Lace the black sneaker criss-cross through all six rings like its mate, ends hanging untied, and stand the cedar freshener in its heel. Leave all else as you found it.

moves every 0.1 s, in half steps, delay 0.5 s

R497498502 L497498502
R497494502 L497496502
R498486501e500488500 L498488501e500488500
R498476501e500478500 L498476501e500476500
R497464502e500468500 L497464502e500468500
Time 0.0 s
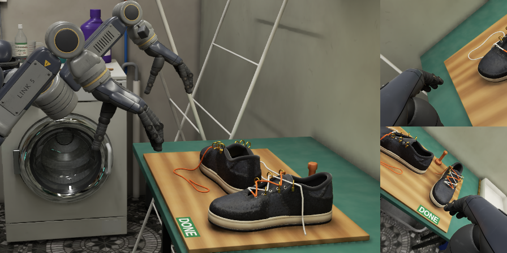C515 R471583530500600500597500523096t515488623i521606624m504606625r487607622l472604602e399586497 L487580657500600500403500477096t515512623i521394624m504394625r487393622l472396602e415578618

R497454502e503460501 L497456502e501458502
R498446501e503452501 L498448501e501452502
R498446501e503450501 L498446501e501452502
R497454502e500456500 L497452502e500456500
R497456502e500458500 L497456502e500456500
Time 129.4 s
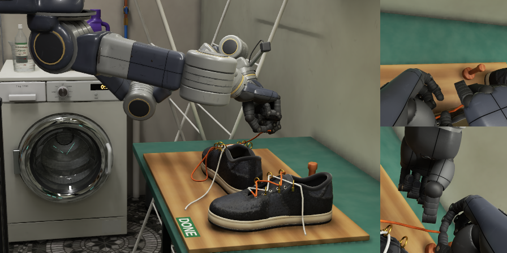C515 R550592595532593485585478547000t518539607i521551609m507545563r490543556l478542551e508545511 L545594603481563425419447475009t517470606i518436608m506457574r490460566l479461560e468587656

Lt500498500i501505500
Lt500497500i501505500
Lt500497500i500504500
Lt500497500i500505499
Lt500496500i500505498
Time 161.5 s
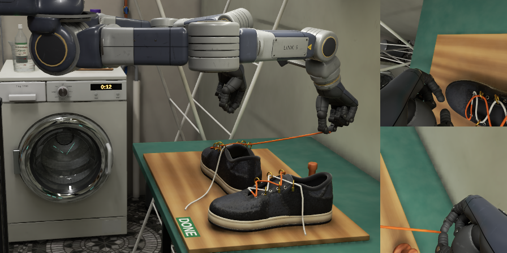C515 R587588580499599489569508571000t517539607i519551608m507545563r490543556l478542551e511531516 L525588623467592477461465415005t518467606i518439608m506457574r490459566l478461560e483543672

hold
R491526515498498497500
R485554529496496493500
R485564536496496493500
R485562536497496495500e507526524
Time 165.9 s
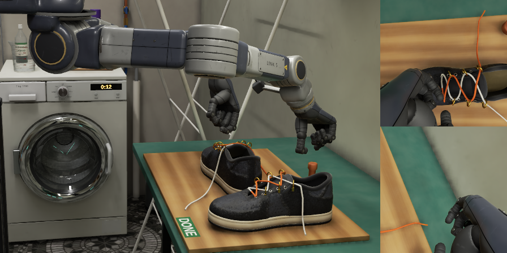C515 R574602586505599491572503570022t517521606i517572608m506543575r490540566l479539560e509533510 L518595616472578444428444459009t518470606i518436608m506457574r490459566l478461560e464556694

R501506473508500502500 L481474522530524459500e472476523
R503504479507500503500 L487480516524520467500e478482517
L493492507
hold
L500500500500500500500
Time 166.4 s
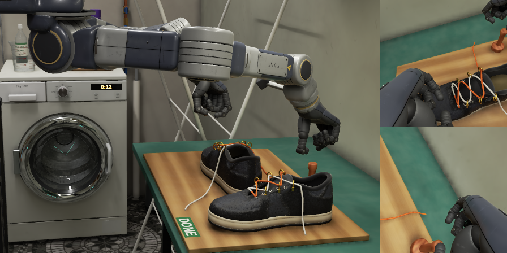C515 R574602579501600496573502569022t517521606i517572608m506543575r490540566l479539560e505535503 L515589622499593464407486467009t518470606i518436608m506457574r490459566l478461560e454551702

hold
L497498499
hold
R497502499t500504500i500496500
R494512499t500505500i500495500
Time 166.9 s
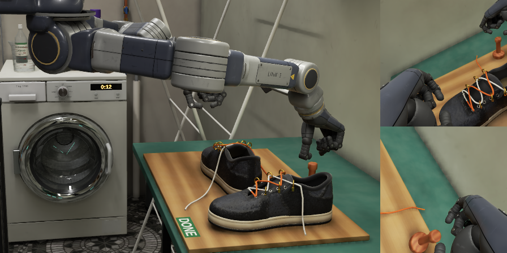C515 R575602576499600500573501569022t517521606i517572608m506543575r490540566l479539560e504538501 L513587626513596477403508477009t518470606i518436608m506457574r490459566l478461560e451549705

R493524500501498497500
R494526502i500495500
R494524502500500500500t500502500i500495500
R497514499i501495500e506502508
Rt501503500i501495500e504500507
Rt501503500i501495500
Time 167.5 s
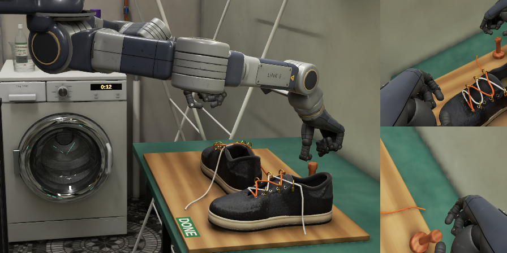C515 R575604576500600500573500569016t517525606i517569608m506543575r490540566l479539560e504539501 L513586626513596477403508477009t518470606i518436608m506457574r490459566l478461560e451549705

Rt500502500i500497500
Rt500501499i500497498m500501499r500500499l500500499
Rt500505498i501495497m500500497r500500497l500500498
R497494499t500507497i501493496l501500497
R496472501m500500497r500500497
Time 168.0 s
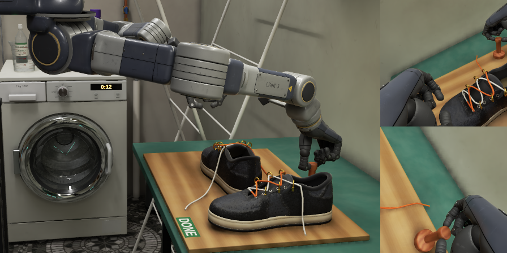C515 R574609576500600500572500569010t517528606i518562608m506543574r490540566l479539560e504541501 L513586626513596477403508477009t518470606i518436608m506457574r490459566l478461560e451548705

R494446502t500507497i501491496m500500497r500500497l501501497
R482424505500504500500m500500497r500500497e494450492
R467412508500506500500m500500497r500500497l500500498e493438490
R459408508500508500500m500500497r500500497l500500498e487436487
R455410508500510500500e483434489
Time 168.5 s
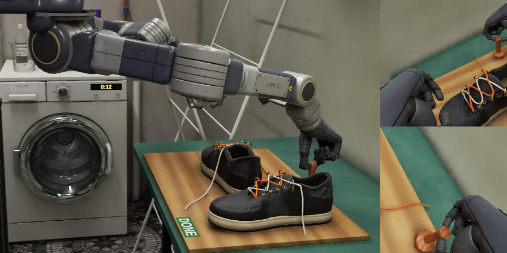C515 R574608576500600500572500569008t517530606i518562608m506543572r490540564l479539557e504539501 L513587626513596477403508477009t518470606i518436608m506457574r490459566l478461560e451549705

R446424512500508500500m501500497r500501498l500501498e483448489
R436442516501508502500e487480487
R423468517501510502500e490512481
R409488522500510500500m500501498r499501498l500501499e492512484
R403500521498508501500e497514492
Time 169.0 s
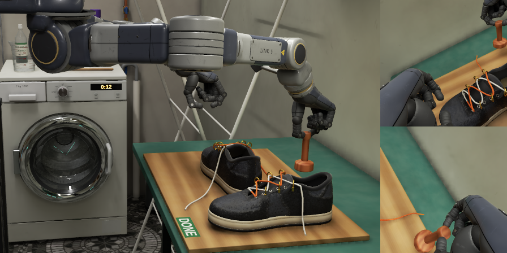C515 R567586578501600500576499565008t517530607i518562608m506543567r490540559l479540554e501523497 L513587626513596477403508477009t518470606i518436608m506457574r490459566l478461560e451549705

R408506520498508501500e501510497
R441524515m500501499r500502499e505512504
R474540508501502502500e506520501
R489530502e504514502
hold
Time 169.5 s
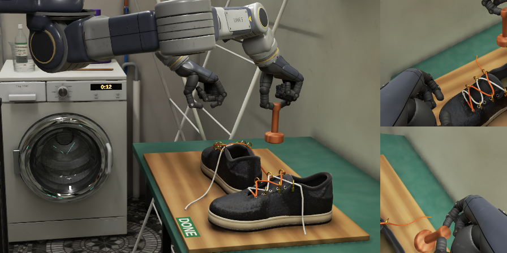C515 R546575582501600500581499558008t517530607i518562608m507544564r490541557l478541552e497522492 L513586626513596477403508477009t518470606i518436608m506457574r490459566l478461560e451548704

R497500499
hold
hold
hold
R500498500
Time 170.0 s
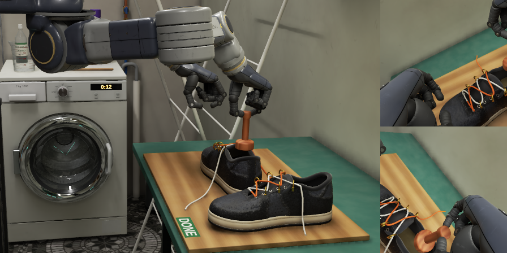C515 R535582585500600500583500555008t517530607i518562608m507545562r490543556l478541551e498524492 L513587626513596477403508477009t518470606i518436608m506457574r490459566l478461560e451549704

R500500500
hold
hold
hold
R496516501
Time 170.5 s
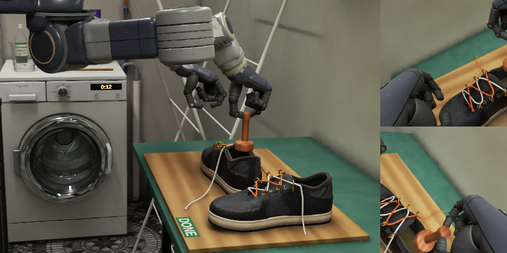C515 R535582585500600500583500555008t517530607i518562608m507545562r490543556l478541551e498525492 L513586626513596477403508477009t518470606i518436608m506457574r490459566l478461560e451549705

R494536502
R494552502
R496560501e507532507
R497562499e506532506
R499558498e505536504
R497544499e502530503
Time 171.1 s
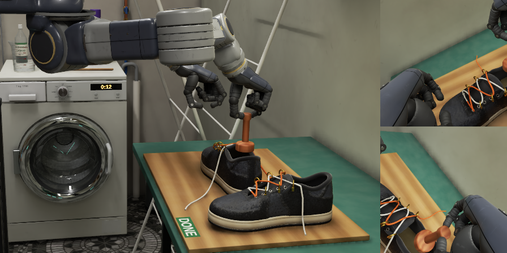C515 R535585585500600500583500555008t517530607i518562608m507545562r490543556l478541551e498527493 L513586626513596477403508477009t518470606i518436608m506457574r490459566l478461560e451549705

R497528499e501520502
R497512499
R497504499
hold
hold
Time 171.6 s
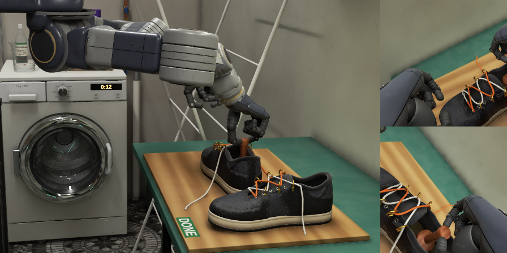C515 R535601585500600500583500555008t517530607i518562608m507545562r490543556l478541551e500536493 L513587626513596477403508477009t518470606i518436608m506457574r490459566l478461560e451549705

Rt500505498i502492497
Rt500502499i501497499
Rt500499500i500501500
Rt500497500i499502499
Rt500496501i499503499
Rt499495500i499504499
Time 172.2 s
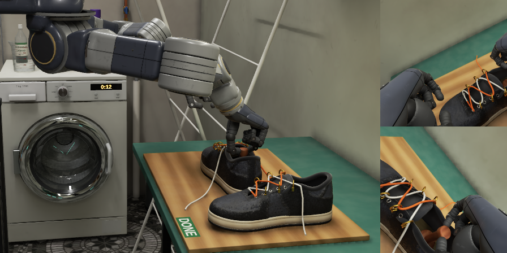C515 R535604585500600500583500555008t517530607i518562608m507545562r490543556l478541551e500537493 L513586626513596477403508477009t518470606i518436608m506457574r490459566l478461560e451549705

Rt499492500i499510500m500499505r500498504l500499502
Rt499494499i499508500m500498507l501498505
Rm499499508r500498507l500499504
Rm499500506r500500504
R499492498m500500505r500500504l500500502
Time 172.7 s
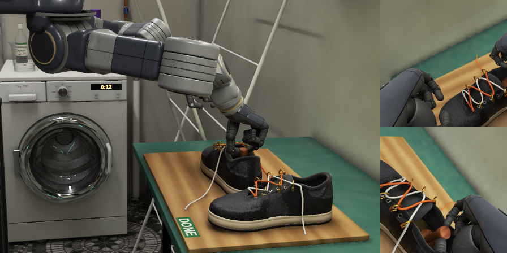C515 R535604585500600500583500555013t517527607i517565608m507545562r490543556l478541551e500537493 L513586626513596477403508477009t518470606i518436608m506457574r490459566l478461560e451549705

R496468498m500500503r500500502
R491444494r500500502
R475436473r500500502l500500502e476456470
R457436449e455450453
R447436434r500499501
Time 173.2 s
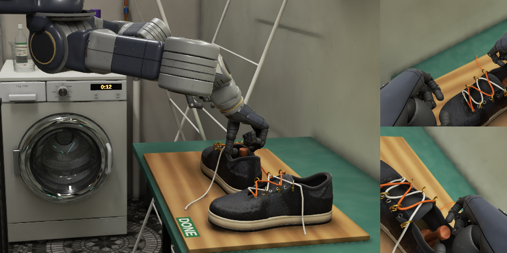C515 R535604585500600500583500555024t516520606i516574608m506544572r490541563l478540556e500537493 L513586626513596477403508477009t518470606i518436608m506457574r490459566l478461560e451549705

R446444433l501500501
R465468458
R487490487l501499501
R498500501498500501500
hold
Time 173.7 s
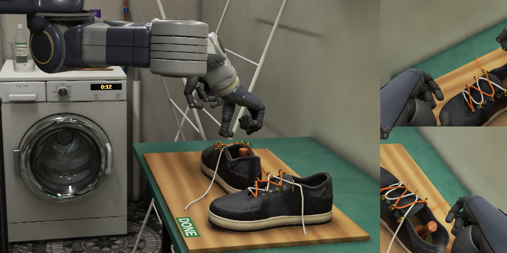C515 R528588577500600500583500555024t516520606i516574608m506544574r490541566l478540559e490526483 L513586626513596477403508477009t518470606i518436608m506457574r490459566l478461560e451549705

hold
hold
hold
hold
hold
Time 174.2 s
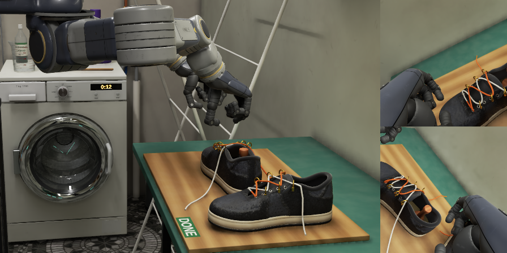C515 R523583570500600500583500555024t516520606i516574608m506544574r490540566l479539560e483523478 L513587626513596477403508477009t518470606i518436608m506457574r490459566l478461560e451549704

hold
hold
hold
hold
hold
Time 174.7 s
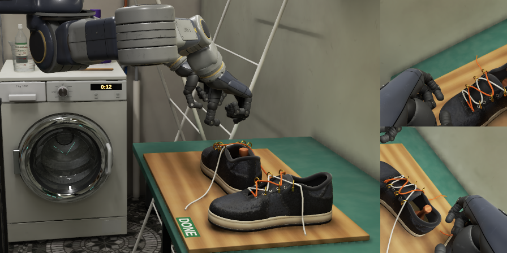C515 R523583570500600500583500555024t516520606i516574608m506544574r490540566l479539560e483523478 L513586626513596477403508477009t518470606i518436608m506457574r490459566l478461560e451549704

hold
hold
hold
hold
hold
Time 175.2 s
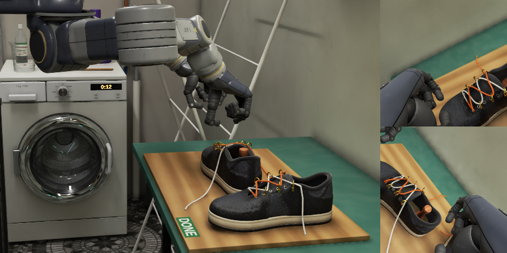C515 R523583570500600500583500555024t516520606i516574608m506544574r490540566l479539560e483523478 L513586626513596477403508477009t518470606i518436608m506457574r490459566l478461560e451549704

hold
hold
hold
hold
hold
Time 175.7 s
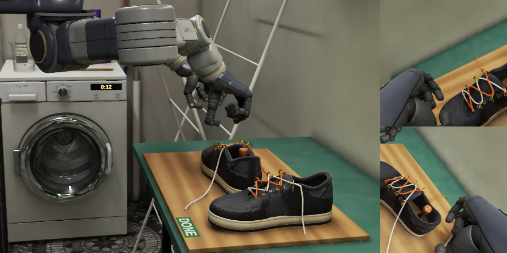C515 R523583570500600500583500555024t516520606i516574608m506544574r490540566l479539560e483523478 L513586626513596477403508477009t518470606i518436608m506457574r490459566l478461560e451549704

done
